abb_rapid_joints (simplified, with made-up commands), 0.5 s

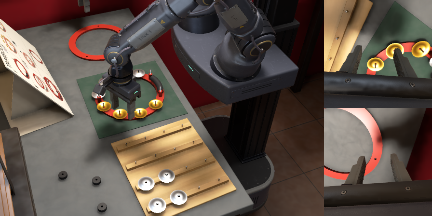R joints 20 27 -7 99 -21 47 -24, 430 -402 911, 0 0 -100, 21 -98 0, 44. L joints 1 38 7 105 -35 44 59, 458 177 884, 1 -1 -100, 45 -89 1, 56. Torso joints 528. Camera 681 1041 1766, -27 -66 -70, -93 37 0
T_ROB_R: MoveAbsJ [19.6,26.5,-6.6,99.1,-20.8,47.3,-24.4], v10, fine, tool0;
T_ROB_R: g_MoveTo 44.2;
T_ROB_L: MoveAbsJ [0.9,37.8,7.1,105.0,-35.3,44.4,58.8], v10, fine, tool0;
T_ROB_L: g_MoveTo 56.4;
Set_torso [528.0];

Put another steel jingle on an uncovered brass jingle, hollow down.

T_ROB_R: MoveAbsJ [19.6,26.6,-6.6,99.1,-20.8,47.2,-24.3], v10, fine, tool0;
T_ROB_L: MoveAbsJ [21.2,30.3,10.3,107.8,-36.7,43.7,29.3], v300, fine, tool0;
